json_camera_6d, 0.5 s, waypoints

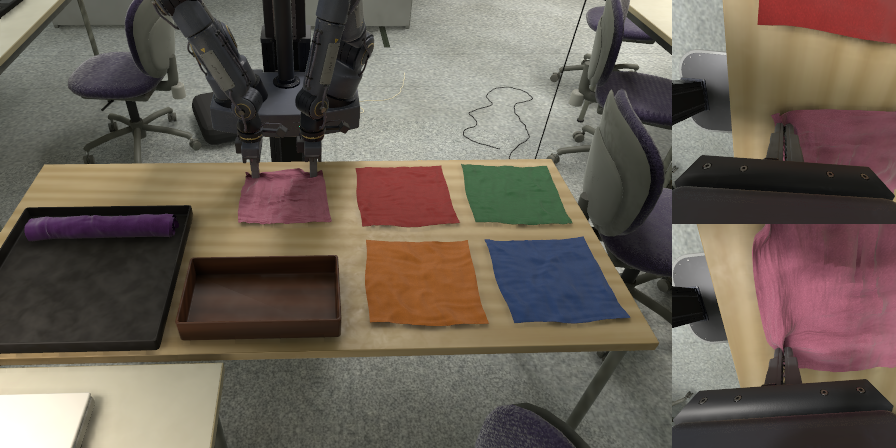R -232 -148 1515, 0 74 67, 3 67 -74, 2. L -65 -151 1522, -1 74 67, 4 67 -74, 2. Base. Camera 927, 1 -74 -67
{"right": {"position": [-0.232, -0.148, 1.515], "rotation": [0.999, -0.020, 0.028, 0.034, 0.671, -0.741], "gripper": 0.002}, "left": {"position": [-0.065, -0.151, 1.522], "rotation": [0.999, -0.015, 0.033, 0.035, 0.670, -0.741], "gripper": 0.002}, "base": [0.000, 0.000, 0.000]}

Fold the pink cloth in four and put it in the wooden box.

{"right": {"position": [-0.232, -0.156, 1.488], "rotation": [0.999, -0.014, 0.034, 0.033, 0.741, -0.671], "gripper": 0.001}, "left": {"position": [-0.065, -0.160, 1.494], "rotation": [0.999, -0.014, 0.034, 0.033, 0.742, -0.670], "gripper": 0.002}, "base": [0.000, 0.000, 0.000]}
